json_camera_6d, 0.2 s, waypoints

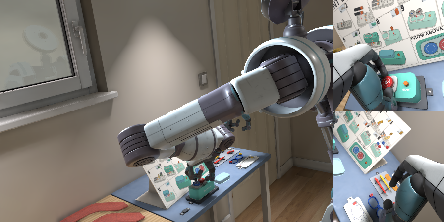R 385 109 1658, 14 96 24, -96 8 26, 21, tips 24 29 133, 25 86 135, 9 54 92. L 158 321 1412, 13 96 26, 95 -5 -30, 17, tips 24 -31 133, 26 -85 134, 9 -53 90. Base. Camera 740, -14 -96 -24
{"right": {"position": [0.385, 0.109, 1.658], "rotation": [-0.228, 0.270, -0.935, -0.963, 0.077, 0.257], "gripper": 0.021, "thumb": [0.024, 0.029, 0.133], "index": [0.025, 0.086, 0.135], "middle": [0.009, 0.054, 0.092]}, "left": {"position": [0.158, 0.321, 1.412], "rotation": [0.275, -0.283, 0.919, 0.953, -0.045, -0.299], "gripper": 0.017, "thumb": [0.024, -0.031, 0.133], "index": [0.026, -0.085, 0.134], "middle": [0.009, -0.053, 0.090]}, "base": [0.000, 0.000, 0.000]}

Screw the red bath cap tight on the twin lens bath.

{"right": {"position": [0.384, 0.108, 1.658], "rotation": [-0.226, 0.270, -0.936, -0.964, 0.073, 0.254], "gripper": 0.020, "thumb": [0.024, 0.029, 0.133], "index": [0.025, 0.086, 0.135], "middle": [0.009, 0.054, 0.093]}, "left": {"position": [0.159, 0.321, 1.412], "rotation": [0.119, -0.260, 0.958, 0.987, -0.075, -0.143], "gripper": 0.012, "thumb": [0.024, -0.035, 0.133], "index": [0.026, -0.082, 0.135], "middle": [0.009, -0.054, 0.093]}, "base": [0.001, 0.000, 0.000]}
